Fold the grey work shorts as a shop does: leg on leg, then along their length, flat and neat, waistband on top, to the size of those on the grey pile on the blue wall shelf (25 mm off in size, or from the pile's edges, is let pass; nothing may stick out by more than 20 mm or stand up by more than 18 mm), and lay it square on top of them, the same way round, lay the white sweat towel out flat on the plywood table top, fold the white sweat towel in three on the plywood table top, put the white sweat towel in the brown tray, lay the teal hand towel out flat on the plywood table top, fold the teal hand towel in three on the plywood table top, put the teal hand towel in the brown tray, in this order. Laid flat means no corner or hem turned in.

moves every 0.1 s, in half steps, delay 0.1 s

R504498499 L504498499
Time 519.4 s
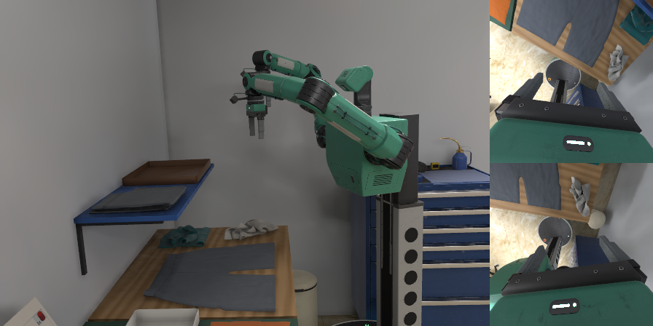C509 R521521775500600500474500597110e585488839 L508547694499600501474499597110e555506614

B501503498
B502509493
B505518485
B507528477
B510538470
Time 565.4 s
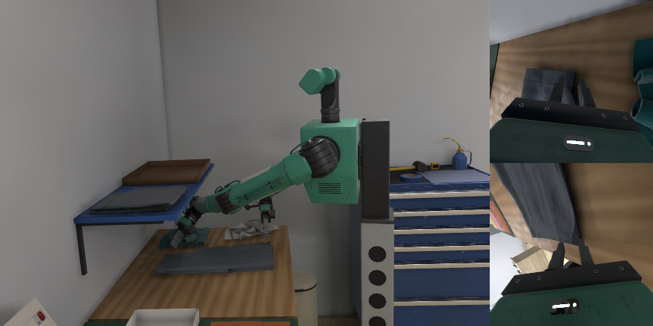C509 R515670750494578437506563577028e588603840 L411669728446571455506556583028e480604672

R497466510518502500500 L532476502514502500500
R497462508520502500500 L534474498516502500500
R497458508520502502500 L537472492518500500500
R499454508520502502500 L542472487518500500500
R499456506518502502500 L540476483514500502500
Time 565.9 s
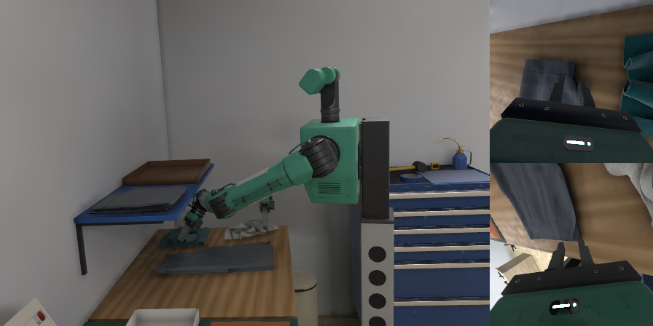C509 R514661753492586450507550586028e586598842 L419662729445577467507544590028e474604660

R500462502514502502500 L532480482510500501500
R500476500508502501500 L520486486506500501500
R500490500504500500500 L509492493
hold
hold
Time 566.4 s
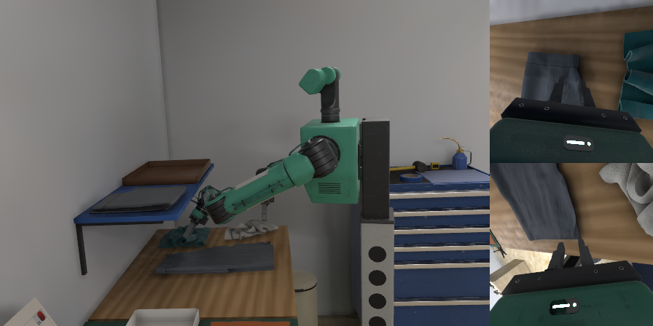C509 R514654754491591458507542590028e584596842 L425659726444578472507538592028e472606650

hold
hold
R500498496
R501498494
hold
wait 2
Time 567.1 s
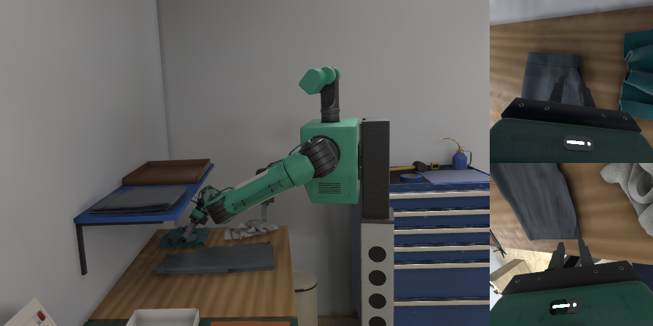C509 R514654754491590458507542590028e584596842 L425659726444578472507538592028e472606650

R499502488504500499472 L493500493504500499472
R500506480506500499500 L483504488508500497500e494494485
R500512470510500497500 L472508482511500495500
R500516466512500497500 L468508482513500494500
R500518466514500498500 L470510484513498494500
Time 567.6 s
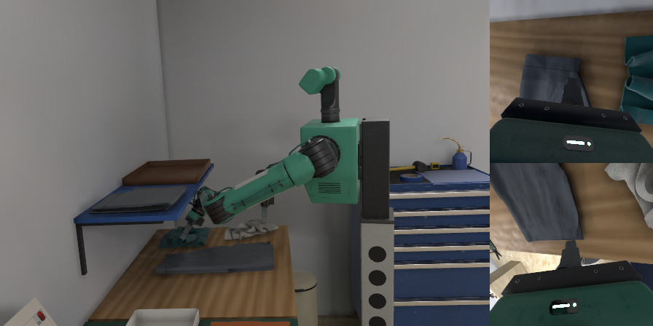C509 R514656750493592462507538592000e579599840 L421660724446580475507534594000e471605647

R500520470514500498500 L470510484513498496500
R499520472513500496500 L473510487515500496500
R501522474513498496500e455520476 L475510487515500496500
R501522478514498498500 L477512489513498494500
R500524480514500498500 L479514493513498494500
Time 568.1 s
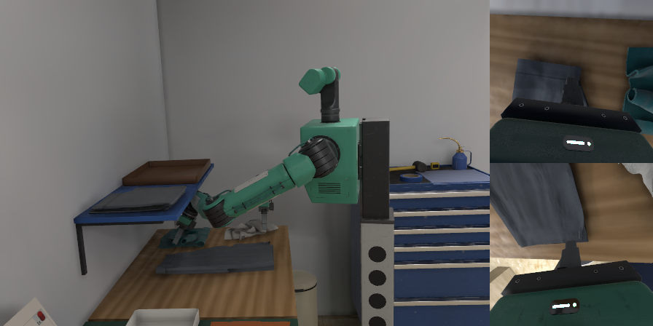C509 R513662742496597475507526596000e568606834 L413664721451586486508521598000e471606641

R502526482512500497500 L481514494513500496500
R502528484512500497500 L485514494515500496500
R501528488514500498500 L487514494513498496500
R501530492516500498500 L486516496513498496500
R501534494516500498500 L488518503513500496500
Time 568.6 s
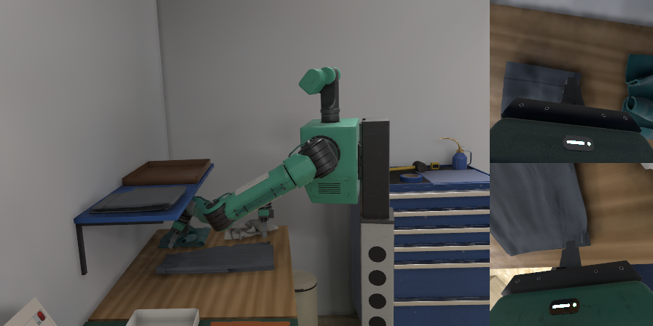C509 R513670738498599487508513599000e560612827 L408668719456589495507509599000e472608638

R500536496516500498500 L490518503511500495500
R500530500514500498500 L495520505509500495500
R501520506512500499500 L497518506506500497500
R504512521 L501518506504500499500
R506506533 L502518502
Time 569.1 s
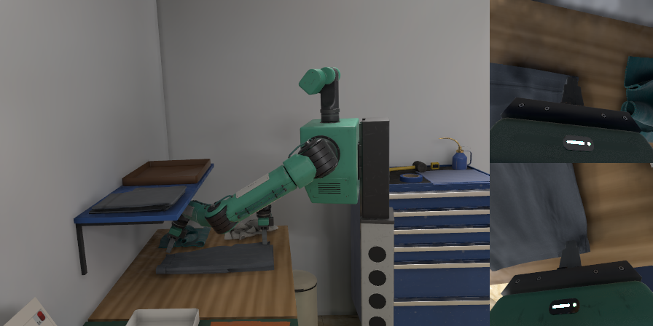C509 R513678739500600499508501600000e555616822 L406674721459591503507501600000e473611638

R504508533 L502520500
R503512523 L502522500
R501516512 L502520498
R502516502 L502516498
R502512500
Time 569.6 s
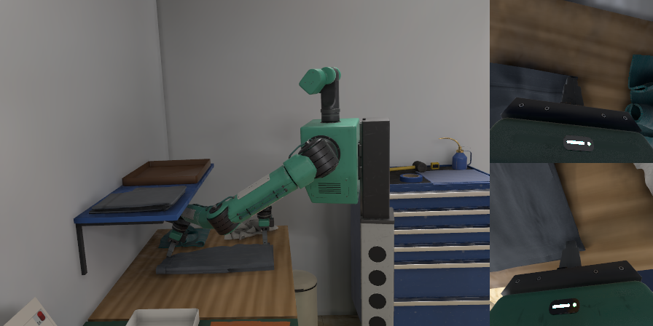C509 R514681746500600499508501600000e560615826 L406678722459591503507500600000e474612640

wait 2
L500506498
R500500498 L500502498
R500484498 L500488498e494490499
R498466500502498500500 L500472498e489484495
R496456500502492500500 L500460498
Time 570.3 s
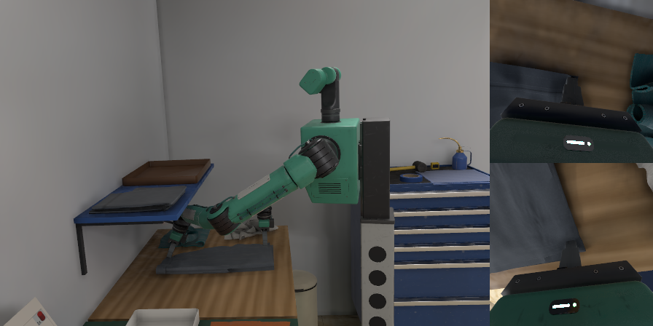C509 R514681745500600499508501600000e560615826 L406679721459591503507500600000e474612640

R494456499500486500500e479474506 L502460496
R490464499500476500500 L501466490
R484472498500468500500 L502474484500500502500
R482478496500466500500 L503480476
R478478495500464500500 L502480470502500502500
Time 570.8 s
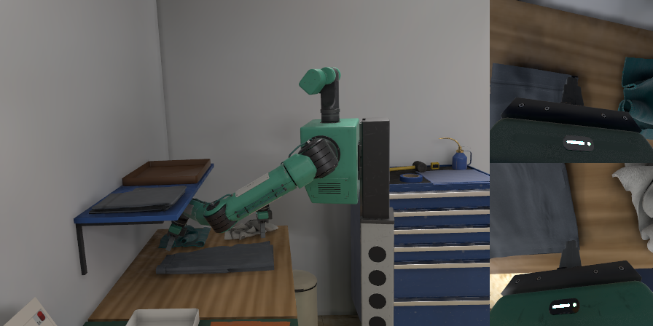C509 R511671746500600500491500600000e555609827 L406670720459591503508501600000e472609636

R474480497500464500500 L500484466
R472484495500464500500 L501486462500500502500
R472486495500464500500 L503488460
R472488495500464500500 L501490458500500502500
R468490494502466500500 L501492460
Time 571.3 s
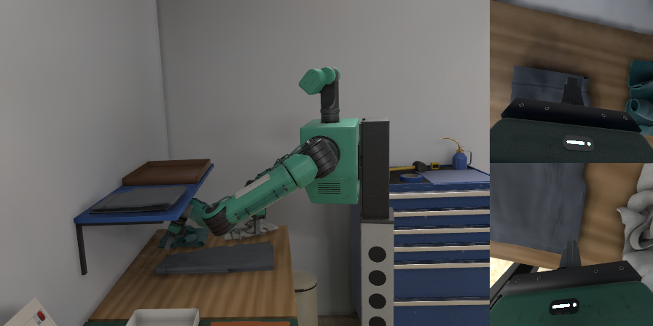C509 R504667745500600500460501591000e549605826 L406666711457590503507500600000e472609627

R469494492500466500500 L501494460
R471496492500464500500 L501496462
R473498493500464502500 L500498464e502494470
R471498492500464502500 L500498466
R469498490500464500500 L500498466
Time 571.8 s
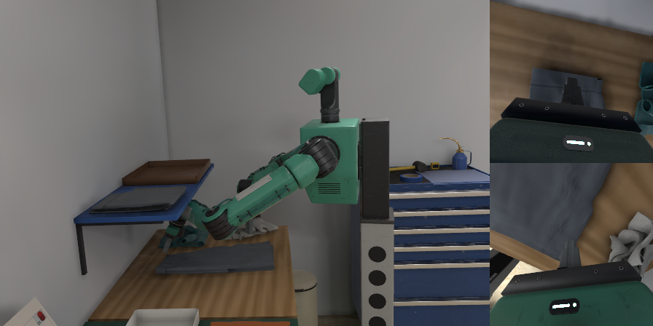C509 R496665743500600500432500574000e542602823 L406665701457590503508500600000e472609617

R467498490500464500500e468484484 L502500466
R467498490500464500500 L500500464500500498500
R467500490500464500500 L498498464
R465500488500464502500 L498498464
R463500487500466502500 L498502464500500498500
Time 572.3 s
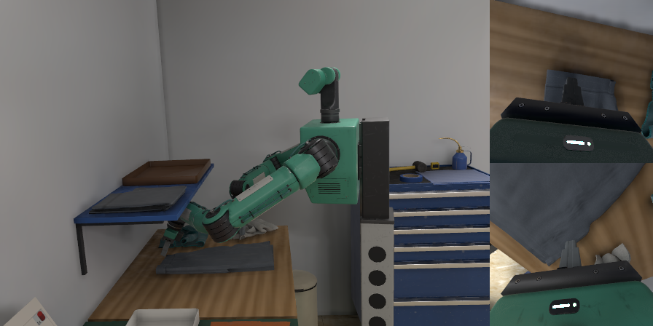C509 R487666741501600500412501548000e535599820 L405666692458591503508500600000e474608609

R463500487500466500500 L498504464
R463502487500464500500 L498506464
R463502485500464500500 L498506464
R469502488500472502500 L500504468498500498500
R477500491500480502500 L499502478e499492490
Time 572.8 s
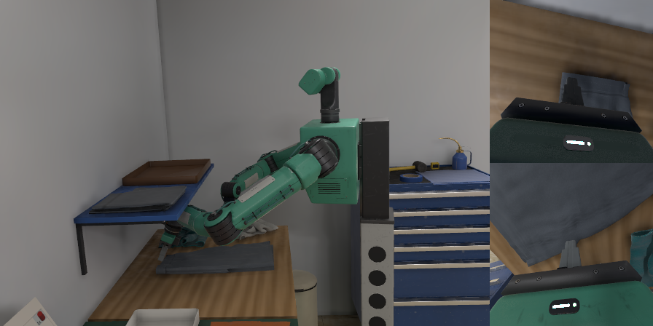C509 R477666738501600500402501517000e528597814 L404667683459591503508500600000e476608601

R490500497500490500500 L499500488
R498498498500496500500
hold
hold
hold
hold
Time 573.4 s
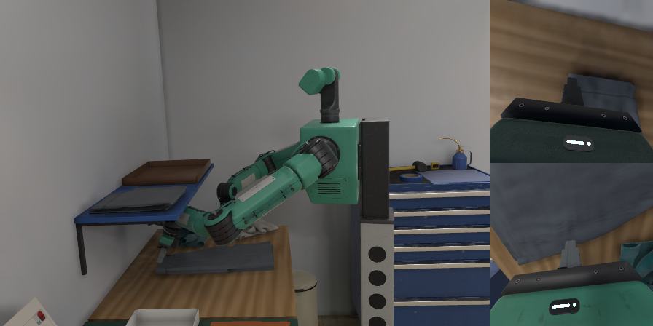C509 R473667736500600500400500508000e526596812 L404668679459591503508500600000e476607599

R502500502 L504498502
R503500504
R503498504
hold
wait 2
L502504500
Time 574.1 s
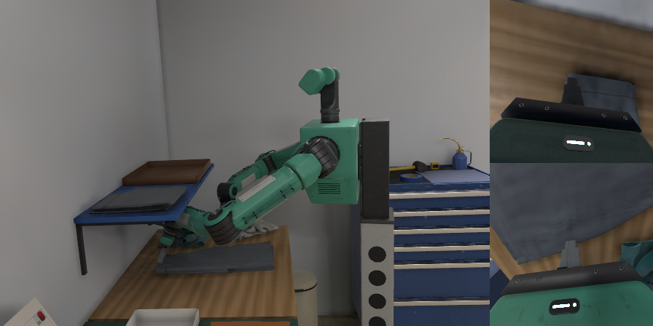C509 R473667737500600500400500508000e526596813 L404668680459591503508500600000e476607600

L500510502
L500516502500500498500
L500520504500500496500
L500520502
L500520500500500498500
